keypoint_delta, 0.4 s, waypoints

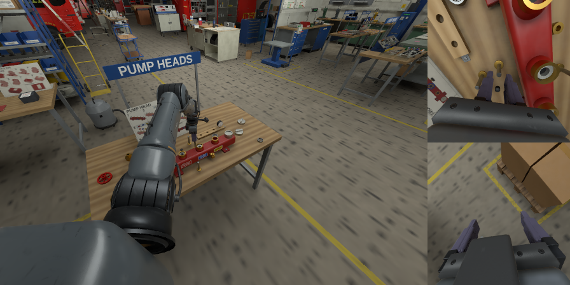R 204 756 -288, 47 88 4, 7 0 -100, 94. L -131 685 775, -1 100 0, 7 0 -100, 26. Base. Head 86 43. Camera 1609, 0 68 73, 100 0 0

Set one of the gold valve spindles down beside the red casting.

R500500500 L500533500500501501500501501 B500500500
